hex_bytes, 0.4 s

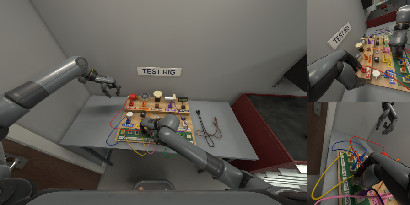R -58 586 279, -24 97 -5, -76 -15 63, 0, tips 15 36 123, 24 49 124, 6 57 125, -14 43 56. L -246 436 451, 11 98 -18, -86 0 -51, 29, tips 17 -24 124, 26 -70 125, 6 -70 124, -13 -41 67. Base. Head 0 49. Camera 642, 0 75 66, 100 0 0

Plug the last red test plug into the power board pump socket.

7FD80579B800800800C2C7EC68986581D95882F80090483F8037E686E85577B7C080F8287E39FC8008138008007F38008007F3800800800800800800800800800
